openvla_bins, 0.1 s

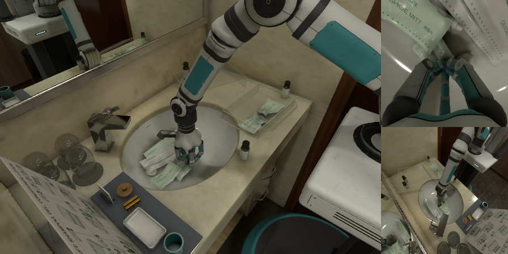R -2 126 928, 8 80 59, 86 -35 37, 6, tips 0 -11 147, 8 -3 144, 6 8 145, -5 11 146, -13 -4 147. Base. Camera 1416, -4 -74 -68

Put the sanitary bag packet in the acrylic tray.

134 122 129 128 128 128 0 128 128 128 128 128 128 128 128 128 128 128 128 128 128 128 128 128 128
